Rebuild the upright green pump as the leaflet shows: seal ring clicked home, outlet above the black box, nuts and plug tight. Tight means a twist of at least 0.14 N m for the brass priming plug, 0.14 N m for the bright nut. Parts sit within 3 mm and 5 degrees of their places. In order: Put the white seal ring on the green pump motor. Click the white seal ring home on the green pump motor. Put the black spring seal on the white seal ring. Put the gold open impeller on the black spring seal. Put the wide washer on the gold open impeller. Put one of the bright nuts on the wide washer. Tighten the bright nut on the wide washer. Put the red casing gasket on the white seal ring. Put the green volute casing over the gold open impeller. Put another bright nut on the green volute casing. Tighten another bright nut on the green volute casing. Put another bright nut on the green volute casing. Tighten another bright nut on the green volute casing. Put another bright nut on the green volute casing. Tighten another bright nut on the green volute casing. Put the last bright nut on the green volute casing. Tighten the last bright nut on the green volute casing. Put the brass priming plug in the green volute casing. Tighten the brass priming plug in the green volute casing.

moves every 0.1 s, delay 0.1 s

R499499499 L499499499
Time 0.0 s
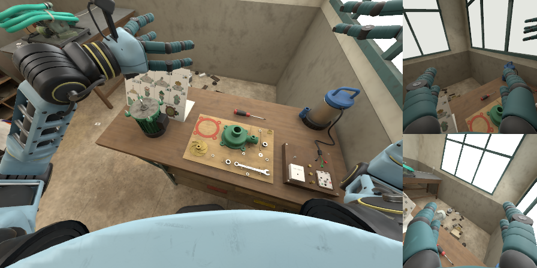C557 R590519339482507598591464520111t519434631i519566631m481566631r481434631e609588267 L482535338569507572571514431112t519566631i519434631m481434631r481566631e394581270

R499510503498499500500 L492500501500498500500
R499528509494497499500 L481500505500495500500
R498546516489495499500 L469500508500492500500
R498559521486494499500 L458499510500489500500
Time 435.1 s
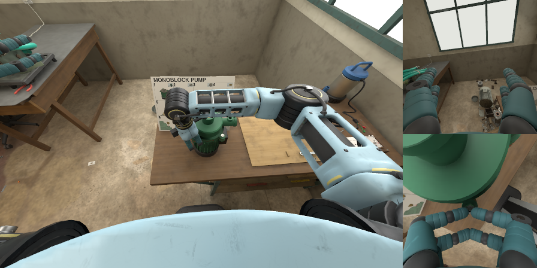C557 R491618320508599509539505408002t519490609i519509609m481505607r481495607e563561309 L388535331489507599599514510112t519566631i519434631m481434631r481566631e389590229

Rt500497500i500504501m500503500r500497500
Ri500504500m500502499r500498499
hold
Ri500501500m500502500r500497500
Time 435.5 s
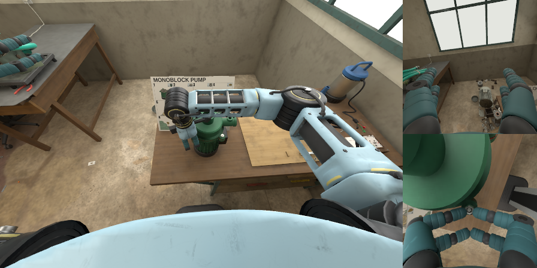C557 R490618320508599509529506405008t519488609i519512609m481508607r481493607e562562309 L388535331489507599599514510112t519566631i519434631m481434631r481566631e389590229

Ri500499500m500503501r500497501
Ri500499500m500503502r500496502
R501499498500496500500m500503502
R502499496498480498500
R504500494497461496500t500501500
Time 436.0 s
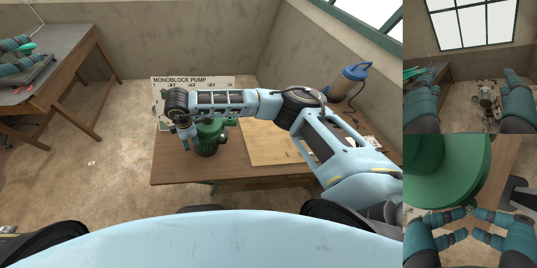C557 R490618320508599509531506405008t519487610i519512609m481511608r481489608e562562309 L388535331489507599599514510112t519566631i519434631m481434631r481566631e389590229

R506500492496446495500
R508500491495438495500
R510500492495436494500
R510499494495438494500t500505499i500495500m500495500r500504500
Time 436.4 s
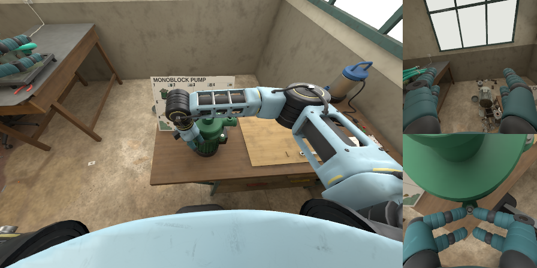C557 R492618318508599509577500437007t519488609i519512609m481512609r481488609e564559309 L388535331489507599599514510112t519566631i519434631m481434631r481566631e389590229

R508499496496455496500
Rt500500499i500495500m500495500r500505501
R503500498499489499500t500499500i500500499m500495500r500505501
R501501499500499500500t500503498i500495496m500496497r500504497
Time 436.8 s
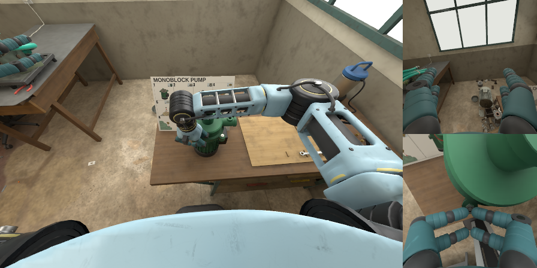C557 R494618317508599509597494478003t519490609i519510610m481507609r481492609e566557309 L388535331489507599599514510112t519566631i519434631m481434631r481566631e389591229

R498500501501518502500t500511492i500486487m500487488r500512488
R495500502503539503500t500516486i500478478m500481478r500519478
R493500504504554505500t500517483i500476473m500480476r500520476
R493500505505562506500t500517484m500481479r500519479
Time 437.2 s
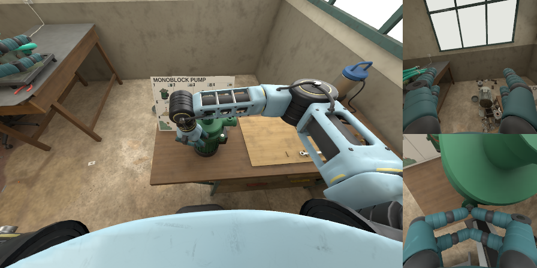C557 R493618317508599509591496458003t519490609i519510609m481504606r481495606e564559309 L388535331489507599599514510112t519566631i519434631m481434631r481566631e389590229

R494500507506564506500
R495500508506562506500t500514488i500480481m500485485r500515485e492512498
R498500506504546505500t500505496i500492495m500494496r500506496
R500500503502524503500t500499499i500501500m500501500r500499500
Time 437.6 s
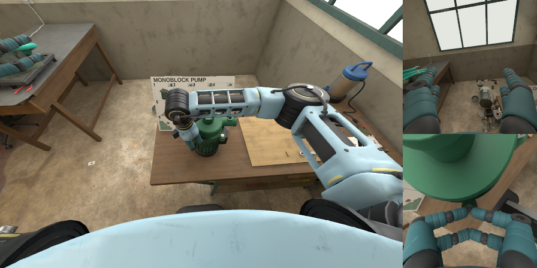C557 R491618319509599509544504410003t519490609i519509609m481504606r481495606e562562309 L388535331489507599599514510112t519566631i519434631m481434631r481566631e389590229

R502500498499492500500t500497500i500504501m500503500r500497500
R504500494497465497500i500504500
R506500492496446495500t500499500
R508500491496438494500i500501500m500503500r500498500
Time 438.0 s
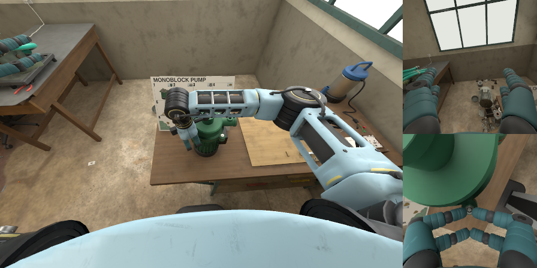C557 R491618319508599509545504411007t519488609i519512609m481507607r481492607e563562308 L388535331489507599599514510112t519566631i519434631m481434631r481566631e389590229

R509499492495435494500m500504501r500497501
R510499493495438494500t500505500i500495500m500497502r500503502
R508499496496455496500m500497502r500503502
Rt500505500i500495500r500504501
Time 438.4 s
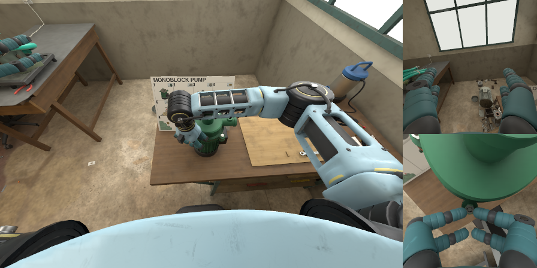C557 R493618317508599509591496459006t519489609i519512609m481510608r481491608e565559309 L388535331489507599599514510112t519566631i519434631m481434631r481566631e389590229

Rt500501499i500499499m500501500r500499500
R502501499500499500500t500506494i500489491m500491492r500509492
R499501500501518502500t500512488i500481480m500483482r500517482
R495500502503539504500t500516484i500476473m500479476r500521476
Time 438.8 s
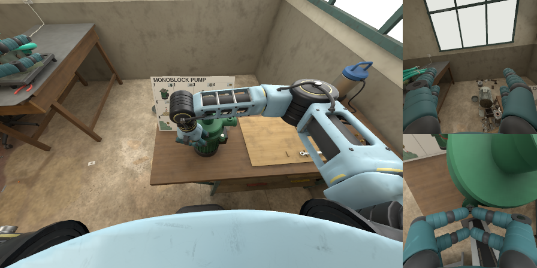C557 R494618317508599509598494479003t519491609i519510609m481506607r481494607e566558309 L388535331489507599599514510112t519566631i519434631m481434631r481566631e389590229

R493500503504554505500m500481479r500519479
R493500505505562506500m500481480
R494500507506564506500
R495500507506562506500t500513488i500481481m500485485r500515485
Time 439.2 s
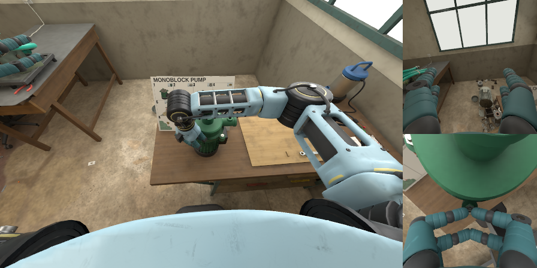C557 R492618318508599509577499437003t519491609i519510609m481505606r481496606e564560309 L388535331489507599599514510112t519566631i519434631m481434631r481566631e389590229

R498500506504546505500t500505497i500492495m500494496r500506496
R500500502502523503500t500499500i500501500m500501500r500499500
R502500498500492500500t500497500i500503501m500503500r500497500
R504500494498465497500
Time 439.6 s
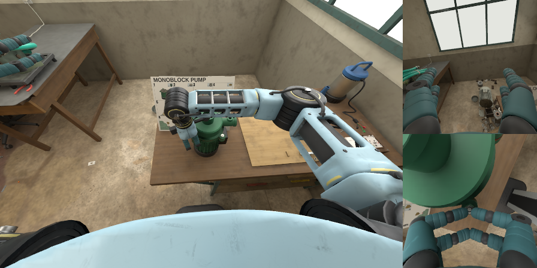C557 R490618320508599509533506406003t519490609i519509609m481506607r481494607e562562308 L388535331489507599599514510112t519566631i519434631m481434631r481566631e389590229

R506500492496447495500t500498500
R508499491495438494500i500501500m500502500r500498500
R509499492495435494500m500503501r500497501
R510499494495438494500t500505500i500495500m500497503r500503503
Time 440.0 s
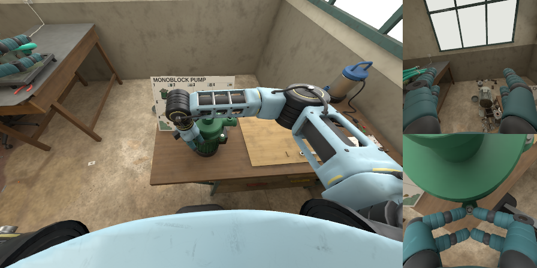C557 R492618318508599509577500437008t519488609i519512609m481509607r481492607e564559309 L388535331489507599599514510112t519566631i519434631m481434631r481566631e389590229

R508499496496455496500m500497502r500503502
Rt500505500i500495500
Rt500503497i500495496m500497497r500503497
R501501499500499500500t500509491i500485486m500487488r500513488
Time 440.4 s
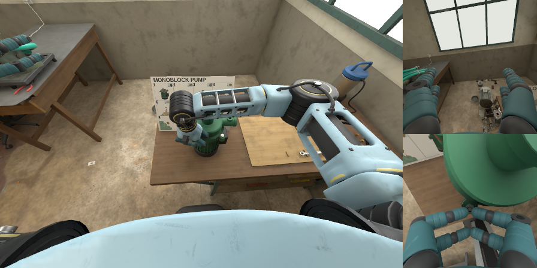C557 R494618317508599509597494477003t519491610i519510610m481507609r481493609e566558309 L388535331489507599599514510112t519566631i519434631m481434631r481566631e389590229

R498501500501518502500t500514485i500478476m500480479r500519479
R495501502503539504500t500516483i500476472m500480477r500520477
R493500503504554505500t500517484i500476473m500480479r500520479
R493500505505562506500m500481479
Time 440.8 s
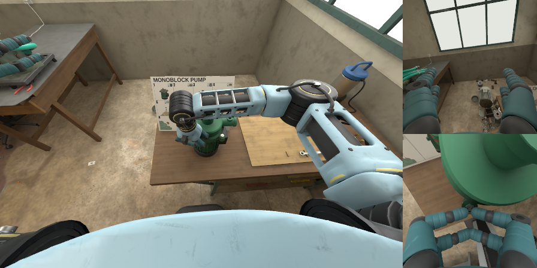C557 R493618317508599509591496458002t519490609i519509609m481504606r481495606e564559309 L388535331489507599599514510112t519566631i519434631m481434631r481566631e389590229

R494500507505564506500
R495500508506562506500t500514488i500480481m500484485r500516485
R498500506504546504500t500505496i500492494m500494495r500506495
R500500503502524503500t500499500i500501500m500501500r500499500
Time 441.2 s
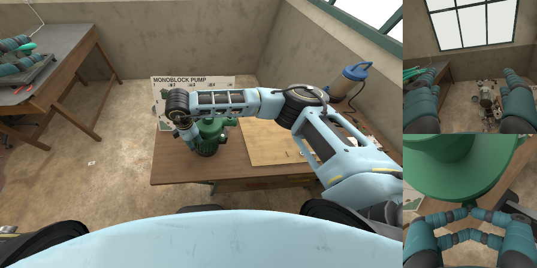C557 R491618319508599509551503414002t519490609i519509609m481505607r481495606e563561309 L388535331489507599599514510112t519566631i519434631m481434631r481566631e389590229

R502500498500492500500t500497500i500504501m500503500r500497500
R504500494498465497500
R506500492496446495500m500501499r500499499
R508500491495438494500i500501500m500503500r500497500
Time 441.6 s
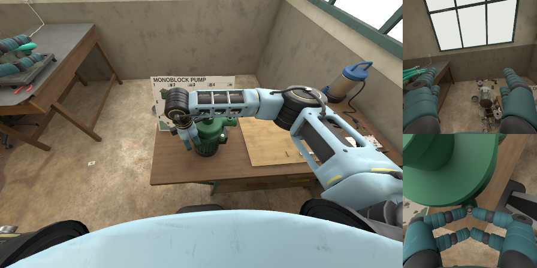C557 R491618319508599509551504414008t519488610i519512610m481508607r481492607e563561309 L388535331489507599599514510112t519566631i519434631m481434631r481566631e389590229

R509500492495435494500t500500499m500503501r500497501
R510499494495438495500m500503502r500497502
R508499496496455496500r500498502
R505499497497474498500m500502501r500498501
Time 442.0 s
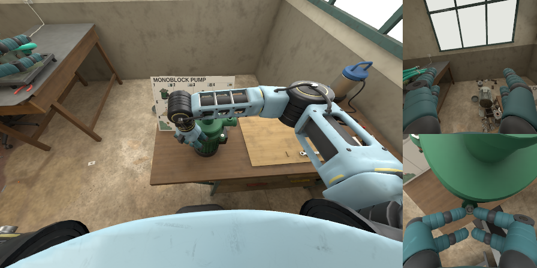C557 R493618317508599510591496459008t519487609i519512610m481510608r481490608e565558309 L388535331489507599599514510112t519566631i519434631m481434631r481566631e389590229

hold
hold
hold
hold
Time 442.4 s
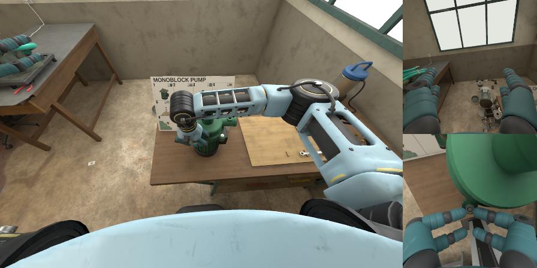C557 R494618317508599509598494481008t519487609i519512610m481512609r481488609e566558309 L388535331489507599599514510112t519566631i519434631m481434631r481566631e389590229

Rt500505500i500495499m500495500r500505500
hold
Ri500495499m500495500
R501500500501503500500t500499500i500499500m500495500r500505500
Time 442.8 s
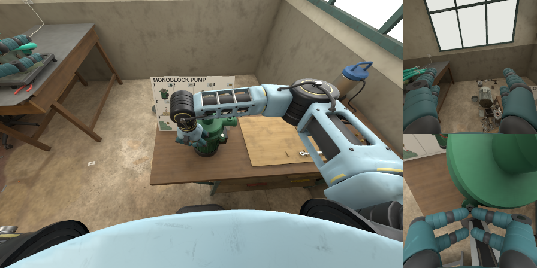C557 R494618317508599509598494481003t519491609i519510610m481508609r481492609e566558309 L388535331489507599599514510112t519566631i519434631m481434631r481566631e389590229

R498501500502520502500t500503498i500494496m500496497r500504497
R495501502503539503500t500510492i500485487m500487488r500513488
R493500503504554505500t500515486i500478477m500481478r500519478
R493500505505561506500t500517484i500477474m500480477r500520477
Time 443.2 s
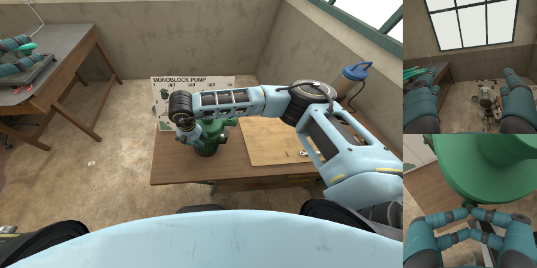C557 R493618317508599509590496458003t519491609i519510609m481505607r481495607e565558309 L388535331489507599599514510112t519566631i519434631m481434631r481566631e389590229

R494500507506564506500i500476474r500519479
R495500508506562506500t500514488i500480481m500485485r500515485
R497500506504546505500t500505497i500492495m500494496r500506496
R500500503502523503500t500499500i500501500m500501500r500499500
